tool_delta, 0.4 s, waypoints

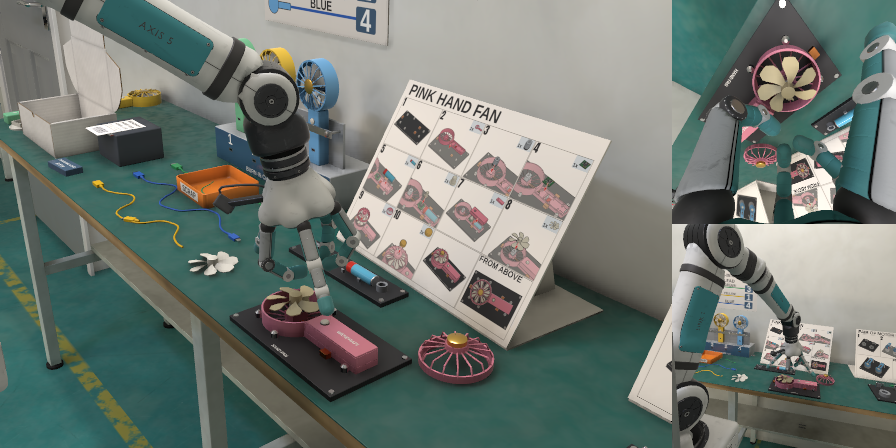R -27 455 882, 22 97 4, 87 -22 45, 22, tips 0 -19 130, 110 -36 131, 11 15 131, -11 15 131, -109 -35 133. Base. Camera 545, 0 40 92, 100 0 0

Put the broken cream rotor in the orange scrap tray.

R527475515525507500504t500499503i503499498m502502502r499502502l496498496 B500500500
